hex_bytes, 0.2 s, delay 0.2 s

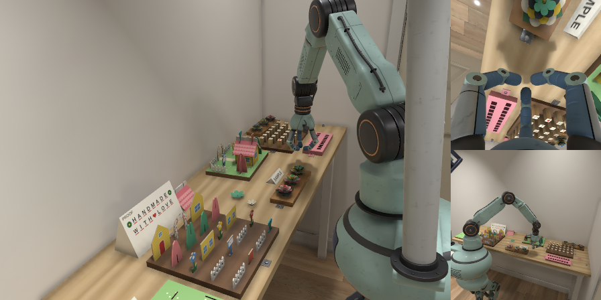R 268 544 1244, 0 100 0, -84 0 54, 17, tips 0 -16 133, 15 8 133, -14 8 132. Base. Camera 616, -2 39 92, 100 5 0

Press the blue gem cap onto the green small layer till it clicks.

800800800800800800E118008008008008008008008008007EA693800
